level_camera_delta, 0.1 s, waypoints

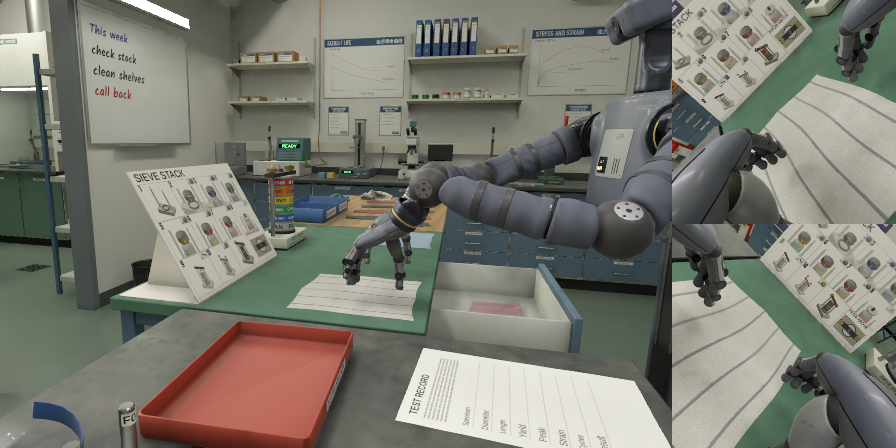R 127 279 1082, 0 100 0, -100 0 4, 80, tips 15 -1 124, 21 94 125, 4 94 125, -13 95 122, -27 92 108. L 86 278 900, 1 100 0, 89 -1 -45, 80, tips 15 1 124, 21 -94 125, 4 -95 126, -12 -95 122, -27 -95 107. Base. Camera 1150, 0 18 98, 100 -1 0

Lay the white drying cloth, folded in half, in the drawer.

R483501494499500500499t500500500i500500500m500500500r500500500l499503498 L482501493500499501499t500500500i500500500m500500500r500500500l500500500 B500500500
